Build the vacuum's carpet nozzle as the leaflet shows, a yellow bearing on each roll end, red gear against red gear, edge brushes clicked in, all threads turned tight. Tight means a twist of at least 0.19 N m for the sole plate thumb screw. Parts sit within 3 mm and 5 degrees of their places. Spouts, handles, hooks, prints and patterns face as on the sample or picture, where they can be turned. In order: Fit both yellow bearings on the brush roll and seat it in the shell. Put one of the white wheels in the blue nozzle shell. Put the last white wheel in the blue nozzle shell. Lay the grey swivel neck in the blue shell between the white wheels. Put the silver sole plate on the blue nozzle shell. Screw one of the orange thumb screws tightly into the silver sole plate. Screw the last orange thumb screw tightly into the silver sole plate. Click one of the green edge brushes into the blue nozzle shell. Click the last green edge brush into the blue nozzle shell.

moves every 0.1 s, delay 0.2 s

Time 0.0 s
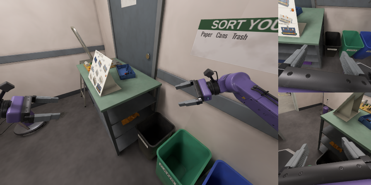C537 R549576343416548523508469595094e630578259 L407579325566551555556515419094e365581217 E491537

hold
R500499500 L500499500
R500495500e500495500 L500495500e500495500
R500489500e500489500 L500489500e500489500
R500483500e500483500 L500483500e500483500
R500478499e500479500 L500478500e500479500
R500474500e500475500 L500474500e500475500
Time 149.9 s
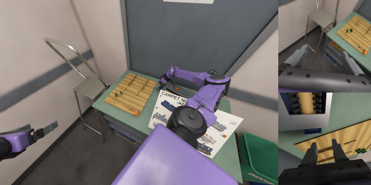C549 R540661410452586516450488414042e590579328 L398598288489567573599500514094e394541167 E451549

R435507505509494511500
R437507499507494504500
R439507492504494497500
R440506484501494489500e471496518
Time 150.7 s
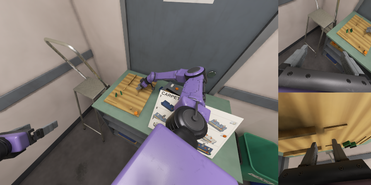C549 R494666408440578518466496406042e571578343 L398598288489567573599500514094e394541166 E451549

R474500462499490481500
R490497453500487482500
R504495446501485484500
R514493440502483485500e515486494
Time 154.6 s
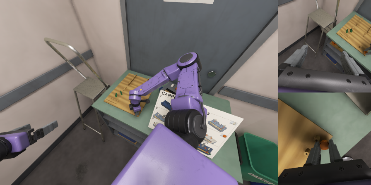C549 R493669341499600500534500406026e561563346 L398598288489567573599500514094e394541166 E451549

R486485532500492508500
R481494543499489511500
R477500553500486514500
R474505559501485516500
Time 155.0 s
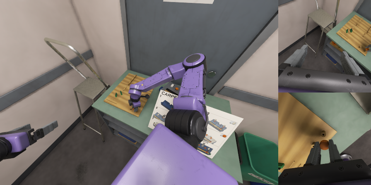C549 R491662347493600499539502408026e566563344 L398598288489567573599500514094e394541167 E451549

R473506561502485516500
R473506561503485517500
R475505560504485517500
R479504558505486518500
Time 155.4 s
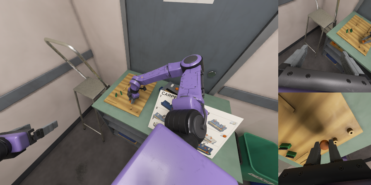C549 R482663367476597496554510416026e563565346 L398598288489567573599500514094e394541166 E451549

R489502553506487518500
R502499545508489519500
R519495535509491519500
R536490525510493520500
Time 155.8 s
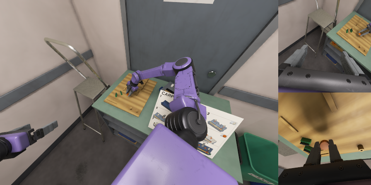C549 R475664387458590495564526428026e556571349 L398598288489567573599500514094e395541166 E451549

R549487517510494520500
R555485513510495520500
R557484511510495519500
R558485510510495518500
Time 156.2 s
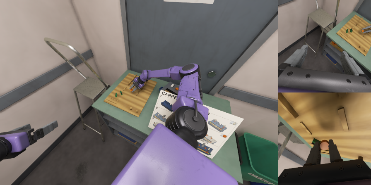C549 R485661398438578499562549439026e568577344 L398598288489567573599500514094e394541166 E451549

R559487508510495514500
R560489504510495508500
R562492498509495500500
R565496493508494492500
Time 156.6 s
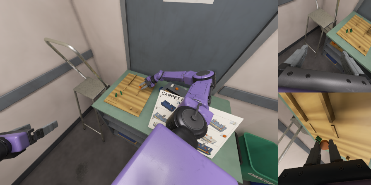C549 R506656402422563504552568449026e582580335 L398598288489567573599500514094e394541166 E451549

R566499489506494485500
R567501487505493481500
R567501486504493479500e518488478
R568501486504492478500
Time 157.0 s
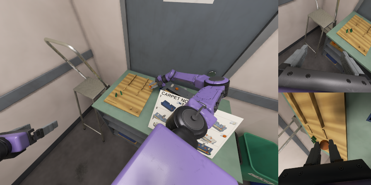C549 R529654400425566506559570460026e592581325 L398598288489567573599500514094e394541166 E451549

R569501485504492478500
R569501485503491478500
R570500485502491478500
R569500486502491478500
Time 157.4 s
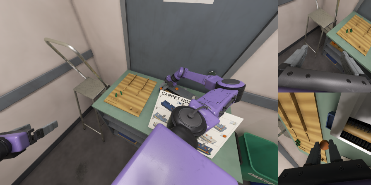C549 R553654395444583504578554470026e599576317 L398598288489567573599500514094e394541166 E451549

R569500486502491478500e505481488
R569500485501491478500
R568500486500491479500
R564502487500492480500
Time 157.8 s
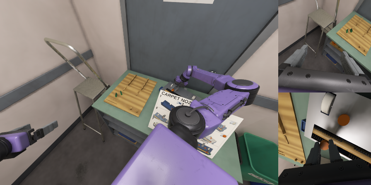C549 R578654390467594502592533481026e602571311 L398598288489567573599500514094e394541166 E451549

R554505489500493483500
R542508491500494486500
R528509494499496491500
R516509497499498495500
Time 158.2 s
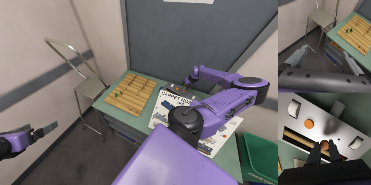C549 R601654385490600500599509490026e603566308 L398598288489567573599500514094e394541167 E451549

R506507499
hold
hold
hold
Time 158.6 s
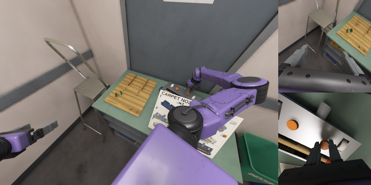C549 R609657383499600499600501494026e602566308 L398598288489567573599500514094e394541166 E451549

R500500499
R500501498500500499500
R501504497
R501507497501500499500
R501509498
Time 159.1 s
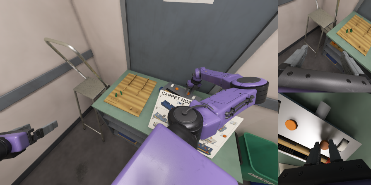C549 R609658383499600499600501494026e603567308 L398598288489567573599500514094e394541166 E451549

R500510499
R500509500
R500506501
hold
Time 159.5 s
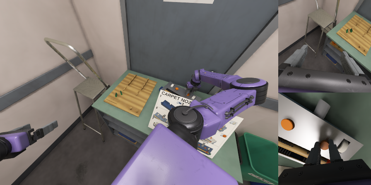C549 R609661382500600500600500494026e603567308 L398598288489567573599500514094e394541167 E451549

hold
hold
R500503500499522500500e498496502
R500503500500543500500
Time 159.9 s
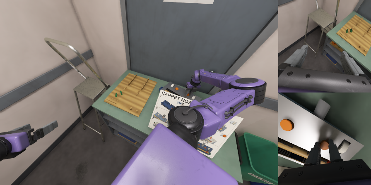C549 R609661383500600500600500494026e603568309 L398598288489567574599500514094e395541167 E451549

R500503500500559500500
R500503500500562500500
R500503500499563500500
R499503500500564500500e500501501
